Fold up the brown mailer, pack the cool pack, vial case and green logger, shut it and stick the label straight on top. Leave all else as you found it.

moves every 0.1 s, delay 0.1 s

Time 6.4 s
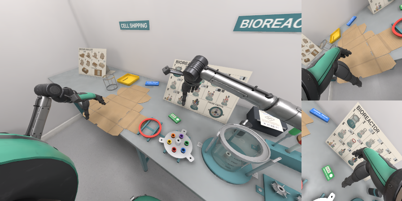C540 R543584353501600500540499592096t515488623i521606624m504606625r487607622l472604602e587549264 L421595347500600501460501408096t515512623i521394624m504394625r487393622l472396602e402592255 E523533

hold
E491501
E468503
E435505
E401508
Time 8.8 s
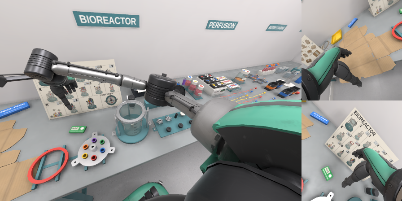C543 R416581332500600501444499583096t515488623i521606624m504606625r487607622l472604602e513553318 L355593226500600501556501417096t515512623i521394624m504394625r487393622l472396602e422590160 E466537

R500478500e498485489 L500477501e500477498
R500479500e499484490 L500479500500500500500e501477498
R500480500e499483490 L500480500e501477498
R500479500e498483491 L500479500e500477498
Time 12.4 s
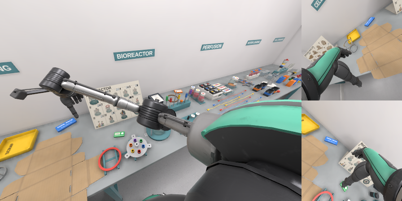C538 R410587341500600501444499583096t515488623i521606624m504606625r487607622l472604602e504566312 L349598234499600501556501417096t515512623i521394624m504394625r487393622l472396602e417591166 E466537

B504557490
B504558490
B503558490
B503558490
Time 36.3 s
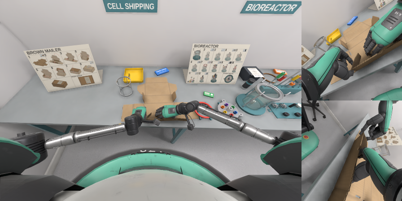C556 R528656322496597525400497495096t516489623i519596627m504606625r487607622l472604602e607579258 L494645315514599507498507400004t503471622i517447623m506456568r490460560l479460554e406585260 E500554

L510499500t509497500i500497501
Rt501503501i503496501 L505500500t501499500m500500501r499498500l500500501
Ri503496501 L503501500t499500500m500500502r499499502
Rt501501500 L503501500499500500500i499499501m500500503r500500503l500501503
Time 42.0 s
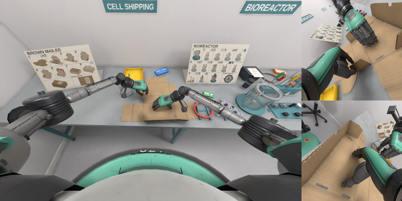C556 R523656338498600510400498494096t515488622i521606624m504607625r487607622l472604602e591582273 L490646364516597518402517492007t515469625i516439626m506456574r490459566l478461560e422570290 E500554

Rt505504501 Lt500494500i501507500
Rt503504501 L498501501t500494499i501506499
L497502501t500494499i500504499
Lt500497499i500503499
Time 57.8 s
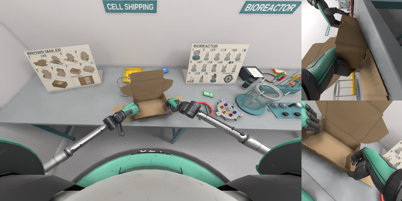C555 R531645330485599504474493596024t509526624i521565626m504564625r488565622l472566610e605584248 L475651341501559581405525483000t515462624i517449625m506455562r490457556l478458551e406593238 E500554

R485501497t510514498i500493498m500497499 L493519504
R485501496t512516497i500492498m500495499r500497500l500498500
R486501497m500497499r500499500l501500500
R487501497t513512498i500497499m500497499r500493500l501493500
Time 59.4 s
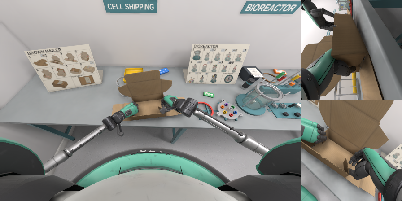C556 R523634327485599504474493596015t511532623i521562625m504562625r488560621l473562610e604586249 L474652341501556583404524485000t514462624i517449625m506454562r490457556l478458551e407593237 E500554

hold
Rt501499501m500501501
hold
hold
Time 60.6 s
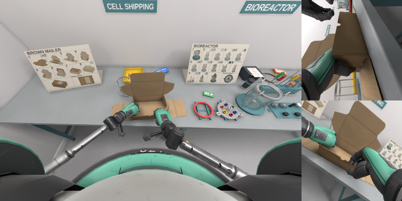C556 R507638310486592536490463592018t516530625i521563625m504564626r488564621l473566610e588597226 L475651342499556583404524483000t514462624i517450625m506454562r490457556l478458551e408594237 E500554

R470523507512500501500
R483514509 L495516503505500500500
R494504509502500500500 L495516502503500500500
R497502509r500502501 L496516502502500500500
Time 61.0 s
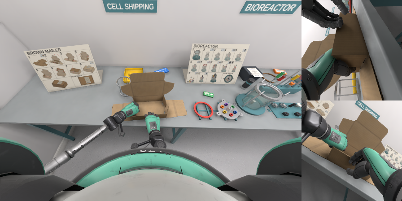C556 R497645311485586549491450586018t516530625i521563625m503563625r488562621l473566610e580600225 L474652342499557582404524483000t514462624i517450625m506454562r490457556l478458551e408593237 E500554

R497502511r500503501
R497502509r500504501 L495515502506500500500
Rr500504501 L494515503509499501500
Rm501503501r500504501 L494515503511499501500
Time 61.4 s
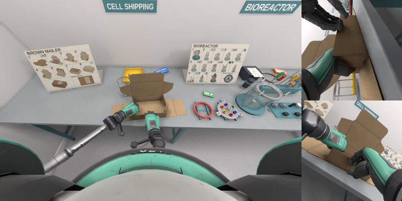C556 R497644313485585550492449586017t516530625i521563625m503561625r488562621l473566610e579601226 L474652342500557582404524483000t514463625i517450625m506454563r490457556l478458551e407593237 E500554

Rr500504501 L493516502512500502500
Rm502503501
R498502503r500504501
R503500496e510497500
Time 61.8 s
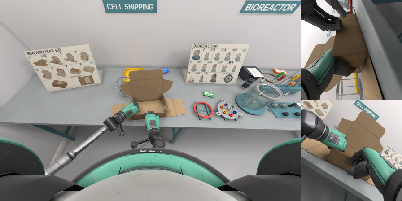C556 R496645314485586550492449586017t516530625i521563625m504563625r488563621l473566610e578601226 L474651343499552585404524484000t515463625i517450625m506455563r490457556l478458551e410595235 E500554

R510496490497498500500r499503501
R523487495492499499500r499499500
R533478504486500498500m499499500r500498500
R537474509483500498500r500498499
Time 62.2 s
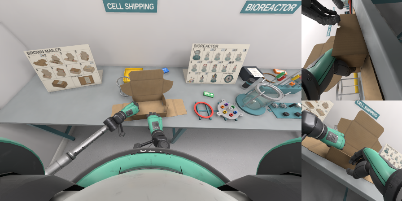C556 R502642310484588545491453588019t516530625i521563625m505565626r487566622l473566610e586598225 L474651342498553585404524483000t514463625i517450625m506455563r490457556l478458551e410595234 E500554

R534475509483499498500e532483519
R520484505489499498500e520488515
hold
hold
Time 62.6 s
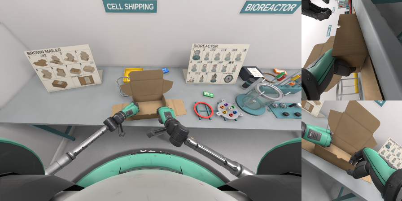C556 R515633311487596525489473596018t516530625i521563625m504564626r487564621l473566610e597592230 L474651342498553585404524483000t514463625i517450625m506455563r490457556l478458551e410595234 E500554

hold
hold
L494518501
R510501510497499499500t499495499i500506500m500505499r500505500l500506500
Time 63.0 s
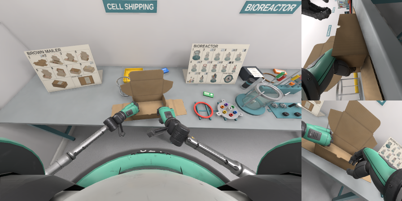C556 R515633311487596525489474596018t516530625i521563625m504564626r487564621l473566610e597592231 L474651342498553585404524483000t514463625i517450625m506455563r490457556l478458551e410595235 E500554

R528501524492496497500t499489499i500511500m500510499r500510500l500510500
R541501534489494495500t500484500i500516501m500514500r500515500l500515500
R546500537488494495500t500483500i500517500m500516500r500516500l500514500
R546500536487494495500
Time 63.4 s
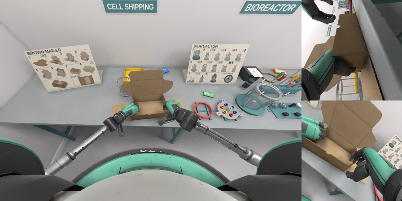C556 R528633321491599513482486597042t515518624i521576626m504575625r487576621l473578610e604587238 L474651342498553585404524483000t514463624i517450625m506455563r490457556l478458551e410595234 E500554

R545499536487494495500l500506499
R544502535489496495500t500498500
R543508534491498495500
R543515532493501495500l500501500
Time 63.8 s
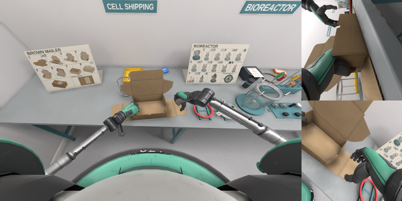C556 R548634334498600495475504597060t515509624i521585625m504584625r487585621l473586609e612577249 L474651342498553585404524483000t514463624i517450625m506455563r490457556l478458551e410595234 E500554

R542521530496504494500
R539528525498505495500
R533537517499504497500
R523537509500502498500
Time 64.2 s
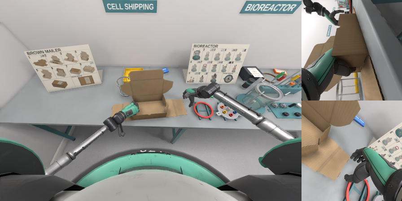C556 R567644346504599489480512597060t515509624i521585625m504584625r487585621l472587609e611576255 L474651342499553585404524483000t514463624i517450625m506455563r490457556l478458551e410595234 E500554

R510527503
R501517501
R499514501
R498511501
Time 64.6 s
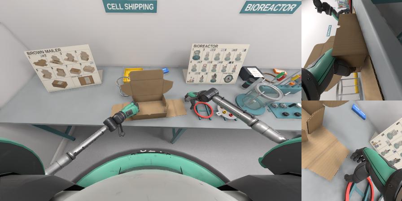C556 R571654347505599489481512598060t515509624i521585625m504584625r487585621l473587609e608578255 L474651342499553585404524483000t514463624i517450625m506455563r490457556l478458551e410595234 E500554

R499506501
hold
hold
R486504498i500501501
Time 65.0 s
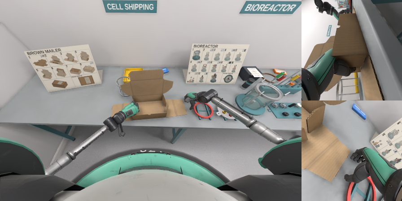C556 R571655347505599490481511598059t515509624i521584625m504584625r487585621l473587609e608579255 L474651342498553585404524483000t514463624i517450625m506455563r490457556l478458551e410595235 E500554

R476504497498500500500e494505504
R481501497497501506500i501501501
R490498498496501513500i502502500
R493496500496501517500i506501500
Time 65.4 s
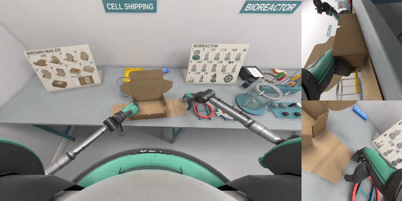C556 R567655346500599489483511598061t515509624i516585625m504584625r487585621l473587609e607580256 L474651342498553585404524483000t514463624i517450625m506455563r490457556l478458551e409595234 E500554

R493494500496500517500
R493493500496500517500i507498501
R492491500496500518500i508496501
R490488499496500517500i508495501
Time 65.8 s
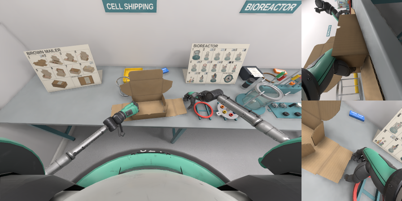C556 R566652346477596485484512598062t515509624i516588625m504585625r487585621l473587609e609577255 L473651342498553585404524483000t514463625i517450625m506455563r490457556l478458551e409595234 E500554

R486486498497500516500i508494500
R481484497497499512500i506495500
R477486496498498506500i506495500
R477501495501498498500
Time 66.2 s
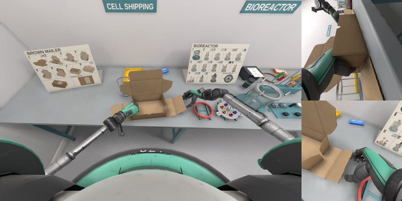C556 R562645345459589482483511598059t515509624i523583625m504584625r487585621l473587609e611576253 L474651342498553585404524483000t514463625i517450625m506455563r490457556l478458551e409595235 E500554

R478518492504497491500i503498500
R478525490507497487500i502500500
R478524490508498486500
R477517493507499488500i500501500
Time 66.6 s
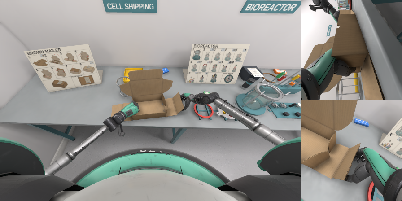C556 R554652342472595488482506598058t515509624i526581625m504584625r487585621l473587609e609579252 L474651342498553585404524483000t514463625i517450625m506455563r490457556l478458551e410595234 E500554

R477510496506499493500i499502501
R483501499504500502500i499502501
R488495500502501510500i499503500
R489489500502501512500
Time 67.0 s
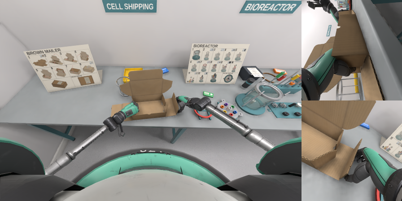C556 R548654341473596497484499599059t515509624i521582626m504584625r487585621l473587609e606583249 L473651342498553585404524483000t514463625i517450625m506455563r490457556l478458551e409595234 E500554

R487485500502501510500i501503500
R483484499504501504500
R478485497507502499500
R472487496510502495500
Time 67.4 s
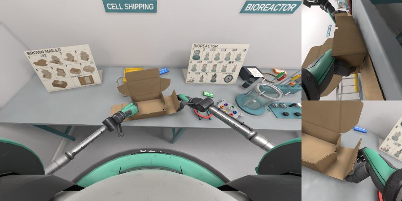C556 R545648341467594503488492599061t514509624i517586625m504584625r487585621l473587609e607583246 L473651342499553585404524484000t514463625i517450625m506455563r490457556l478458551e409594235 E500554

R467489494512502493500
R504505503496499503500t504499500i507496500 L498502503500500500500
Ri505495500 L495502503
Ri504497500
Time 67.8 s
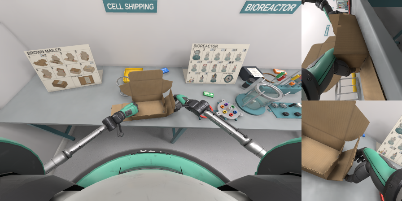C556 R545647341469595507491490599060t515509624i522584625m504584625r487585621l473587609e607584243 L473650341499557582404523483000t512464625i517451625m506455563r490457556l478458551e406592236 E500554

Ri502499500
R501499498500499500500t499500500 L499504499503499500500
L499504499
hold
